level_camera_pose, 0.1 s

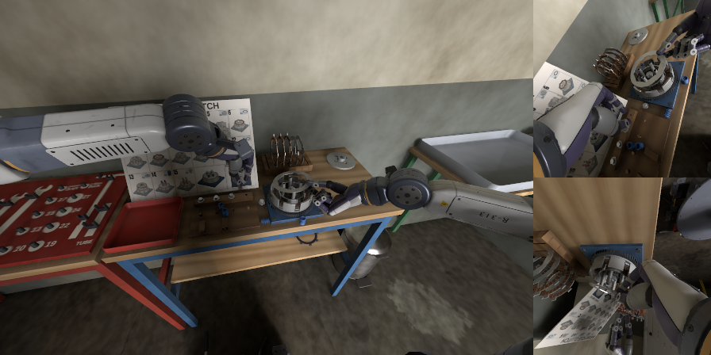R 125 364 386, -82 -4 56, -13 98 -12, 0, tips 15 40 125, 16 53 125, 6 45 63, -10 43 56, -22 42 51. L -63 329 372, 0 100 0, -53 0 -85, 4, tips 15 -33 125, 16 -60 125, 7 -44 75, -10 -40 66, -21 -39 60. Base. Camera 1306, 0 65 76, 100 0 0
R531591346418496556487598488000t500500500i500500500m500500500r500500500l500500500 L484582343500600500447500415004t500500500i500500500m500500500r500500500l500500500 B500500500

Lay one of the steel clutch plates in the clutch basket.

R531592347417496556487598488000t503513496i502488496r500499500 L484582343500600500447500415003l500500501
